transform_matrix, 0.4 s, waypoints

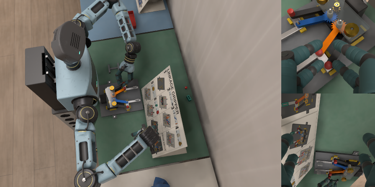R 322 -323 146, -4 26 -96, -99 -17 0, 103, tips 19 -60 131, 19 59 131, -19 60 131, -19 -60 131. L 254 21 67, -42 -57 -71, -81 59 0, 14, tips 19 14 131, 19 -16 131, -19 -15 131, -19 15 131. Base. Camera 275 -578 1371, 5 36 -93, 98 -18 -2
right matrix: 0.163 -0.986 -0.042 0.322 -0.951 -0.168 0.259 -0.323 -0.263 -0.002 -0.965 0.146; gripper: 0.103; thumb: 0.019 -0.060 0.131; index: 0.019 0.059 0.131; middle: -0.019 0.060 0.131; ring: -0.019 -0.060 0.131
left matrix: -0.417 -0.809 -0.415 0.254 -0.571 0.588 -0.573 0.021 0.707 -0.002 -0.707 0.067; gripper: 0.014; thumb: 0.019 0.014 0.131; index: 0.019 -0.016 0.131; middle: -0.019 -0.015 0.131; ring: -0.019 0.015 0.131
base: 0.000 0.000 0.000

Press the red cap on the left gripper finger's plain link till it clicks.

right matrix: 0.163 -0.986 -0.042 0.322 -0.951 -0.168 0.260 -0.323 -0.263 -0.002 -0.965 0.146; index: 0.019 0.060 0.131
left gripper: 0.000; thumb: 0.019 0.005 0.131; index: 0.019 -0.008 0.131; middle: -0.019 -0.007 0.131; ring: -0.019 0.007 0.131
